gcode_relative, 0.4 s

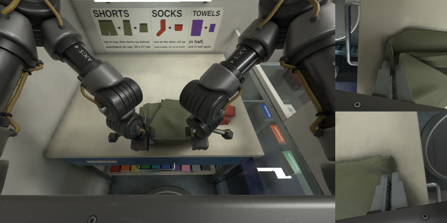R 358 -111 175, 18 -7 -98, -98 0 -18, 5. L 356 69 172, 18 -21 -96, 98 1 18, 6. Base. Head 0 54. Camera 123 0 696, 58 0 -81, 0 -100 0

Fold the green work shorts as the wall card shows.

T1 G91 G1 X-10.8 Y0.4 Z3.9 A-0.2 B0.2 C0.1 S42.5
T2 G91 G1 X-10.8 Y-0.3 Z3.9 A-0.1 B-0.1 C0.0 S50.0
